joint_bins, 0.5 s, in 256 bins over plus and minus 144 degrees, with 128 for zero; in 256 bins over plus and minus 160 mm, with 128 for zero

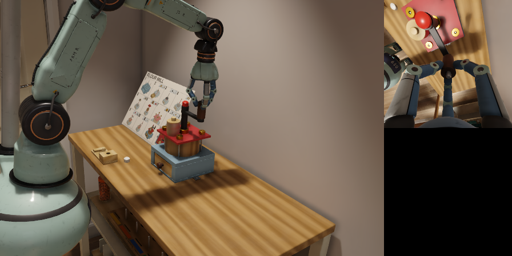R joints 5 15 90 3 68 48, 485 -32 292, 0 4 -100, 59 -80 -3, 24, tips 0 -19 146, 18 10 146, -18 10 146. Torso joints 283. Base. Camera -203 -941 641, 54 76 -36, 82 -57 5

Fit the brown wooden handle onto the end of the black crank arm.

128 128 128 128 128 128 56 128 114 132 144 136 135 112 137 135 128 128 128 128
